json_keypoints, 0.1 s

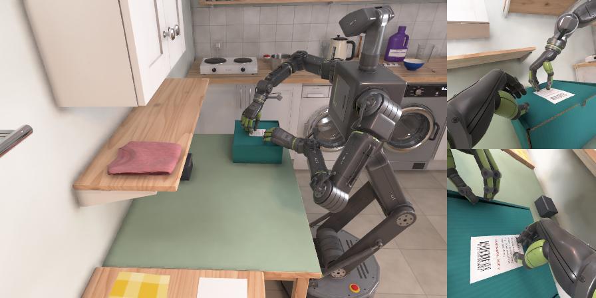R 431 -215 932, 2 2 -100, 63 78 3, 21, tips 15 29 124, 21 66 125, 4 64 125, -13 66 122, -28 67 109. L 352 -97 950, 45 -68 -58, -70 13 -70, 17, tips 15 -31 124, 21 -62 125, 4 -63 125, -12 -63 121, -28 -65 109. Base. Camera 498 1143 1625, 5 -86 -51, -100 -5 -3
{"right": {"points": [428.7, -216.4, 1052.2, 418.3, -230.5, 931.7, 444.0, -198.5, 932.8], "thumb": [15.0, 29.0, 124.2], "index": [21.2, 65.8, 125.5], "middle": [4.1, 64.3, 125.2], "ring": [-12.6, 65.7, 121.6], "little": [-27.5, 67.4, 109.3]}, "left": {"points": [297.9, -15.4, 1020.2, 339.2, -94.1, 937.6, 364.9, -99.0, 963.2], "thumb": [14.9, -30.9, 123.9], "index": [21.0, -62.5, 125.1], "middle": [3.6, -62.7, 125.2], "ring": [-12.4, -63.1, 121.5], "little": [-27.9, -64.9, 109.4]}, "base": [0.0, 0.0, 0.000]}

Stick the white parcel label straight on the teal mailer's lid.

{"right": {"points": [428.2, -217.2, 1045.8, 413.8, -235.8, 925.4, 445.8, -195.9, 926.2], "thumb": [14.3, 22.5, 125.7], "index": [21.2, 69.4, 126.2], "middle": [4.0, 68.3, 126.9], "ring": [-12.6, 64.8, 121.6], "little": [-27.4, 67.6, 109.3]}, "left": {"points": [307.4, 3.7, 1018.5, 344.4, -76.0, 934.7, 370.5, -82.0, 960.0], "thumb": [14.8, -31.0, 123.9], "index": [21.0, -63.2, 125.0], "middle": [3.6, -62.8, 125.2], "ring": [-12.4, -62.7, 121.5], "little": [-28.0, -64.5, 109.4]}, "base": [0.0, -0.1, 0.000]}
